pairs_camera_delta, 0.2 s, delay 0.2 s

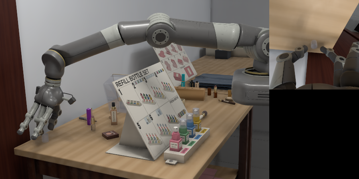R -344 148 1493, -19 94 27, -36 18 -91, 41, tips 0 -34 176, 30 123 159, 0 31 178, -30 122 159. Base. Camera 543, -3 -97 -24

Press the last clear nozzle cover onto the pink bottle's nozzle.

position x=-4 y=+21 z=+5 grip=-1 thumb thumb_x=+0 thumb_y=+0 thumb_z=+0 index index_x=+0 index_y=+3 index_z=-3 middle middle_x=+0 middle_y=+1 middle_z=+0 ring ring_x=+0 ring_y=+3 ring_z=-3 | base forward=+0 left=+0 turn_left=+0.0
